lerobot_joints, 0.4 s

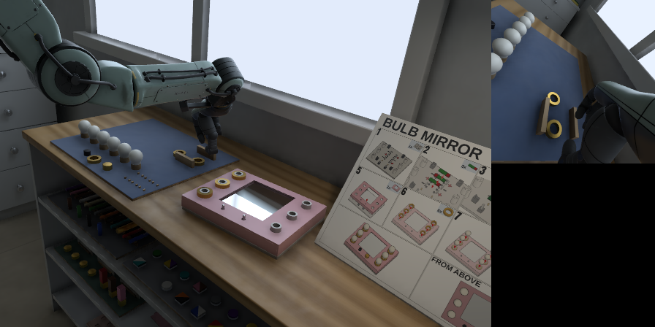R joints 9 26 65 36 -75 -81, 687 23 54, 12 -3 -99, 43 90 2, 27, tips 22 25 129, 22 89 130, 8 53 90, -13 48 80. Torso joints 691. Base. Camera -21 -716 498, 69 58 -43, 67 -74 9
{"j1.pos": 9.3, "j2.pos": 25.9, "j3.pos": 64.7, "j4.pos": 35.8, "j5.pos": -75.4, "j6.pos": -80.9, "grip.pos": 23, "thumb_x.pos": 22.1, "thumb_y.pos": 24.6, "thumb_z.pos": 128.7, "index_x.pos": 22.0, "index_y.pos": 88.6, "index_z.pos": 130.2, "middle_x.pos": 7.9, "middle_y.pos": 52.8, "middle_z.pos": 89.5, "ring_x.pos": -13.5, "ring_y.pos": 48.2, "ring_z.pos": 79.7, "t1.pos": 690.7, "forward.pos": 0.0, "left.pos": 0.0, "turn_left.pos": 0.0}

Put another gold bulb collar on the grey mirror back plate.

{"j1.pos": 8.4, "j2.pos": 24.6, "j3.pos": 61.3, "j4.pos": 36.5, "j5.pos": -71.1, "j6.pos": -82.9, "grip.pos": 24, "thumb_x.pos": 21.8, "thumb_y.pos": 23.8, "thumb_z.pos": 128.6, "index_x.pos": 21.9, "index_y.pos": 89.0, "index_z.pos": 130.3, "middle_x.pos": 8.0, "middle_y.pos": 52.9, "middle_z.pos": 89.2, "ring_x.pos": -13.5, "ring_y.pos": 48.2, "ring_z.pos": 79.8, "t1.pos": 690.7, "forward.pos": 0.0, "left.pos": 0.0, "turn_left.pos": 0.0}
